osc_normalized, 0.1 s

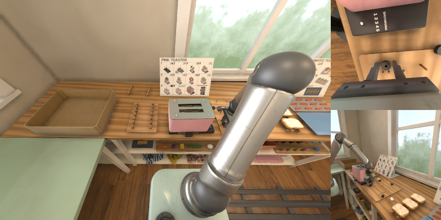R 418 -253 844, 0 0 -100, 100 -1 0, 38. Base. Camera 9 150 1480, 64 0 -77, 0 -100 0

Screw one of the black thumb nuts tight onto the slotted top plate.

[0.000, 0.000, 0.000, 0.000, 0.000, 0.000, 0.67, 0.000, 0.000, 0.000]
